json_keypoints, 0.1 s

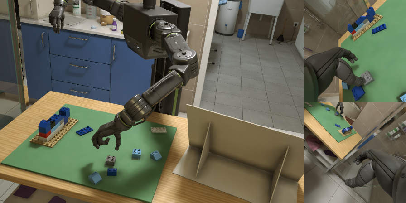R 438 -241 267, 0 0 -100, 61 79 0, 53, tips 13 6 104, 20 72 106, 6 72 105, -8 34 55, -18 33 50. L 500 550 75, 1 1 -100, -79 61 0, 54, tips 13 -6 105, 20 -73 106, 5 -72 105, -8 -34 55, -18 -32 50. Base. Camera 863 1365 742, -48 -74 -47, -86 50 9
{"right": {"points": [438.3, -240.9, 387.0, 416.2, -270.1, 267.0, 460.7, -211.9, 267.0], "thumb": [12.6, 6.2, 104.4], "index": [19.7, 72.3, 105.6], "middle": [5.7, 71.8, 104.8], "ring": [-8.1, 33.9, 55.3], "little": [-17.6, 33.1, 49.7]}, "left": {"points": [498.0, 548.0, 195.3, 470.2, 572.3, 75.2, 529.2, 527.1, 75.4], "thumb": [12.6, -5.7, 104.7], "index": [19.8, -72.8, 105.7], "middle": [5.4, -72.4, 105.4], "ring": [-8.4, -33.6, 55.4], "little": [-18.0, -32.4, 49.9]}, "base": [0.0, 0.0, 0.000]}

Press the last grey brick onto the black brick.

{"right": {"points": [438.5, -241.1, 386.9, 416.3, -270.2, 266.9, 460.8, -212.0, 266.9], "thumb": [12.6, 6.0, 104.4], "index": [19.6, 72.4, 105.6], "middle": [5.7, 72.3, 104.8], "ring": [-8.1, 33.8, 54.9], "little": [-17.4, 33.1, 49.9]}, "left": {"points": [488.7, 565.4, 179.7, 458.6, 586.9, 59.6, 518.3, 542.5, 59.7], "thumb": [12.6, -5.2, 104.6], "index": [19.8, -73.0, 105.7], "middle": [5.4, -72.6, 105.4], "ring": [-8.4, -33.8, 55.0], "little": [-17.7, -32.5, 49.4]}}
